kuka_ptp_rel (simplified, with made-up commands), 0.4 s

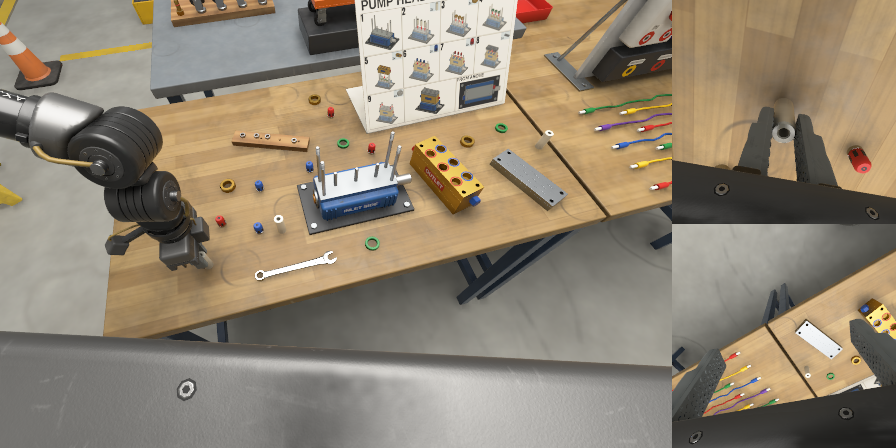R joints -4 139 11 103 -80 48 114, 374 -510 450, 0 0 -100, 0 100 0, 110. L joints 95 42 -125 133 -63 -18 103, 357 286 45, 0 0 -100, 95 31 0, 19. Torso joints 742. Base. Head 3 60. Camera 116 3 620, 50 2 -87, 5 -100 0

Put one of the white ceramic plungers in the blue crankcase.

R: PTP_REL {A1 0.07, A2 -0.04, A3 -0.04, A4 0.04, A5 -0.02, A6 -0.02, A7 -0.02}
L: PTP_REL {A1 2.05, A2 0.02, A3 0.59, A4 1.59, A5 -1.06, A6 1.68, A7 1.70}
L: GRIP(0.0)
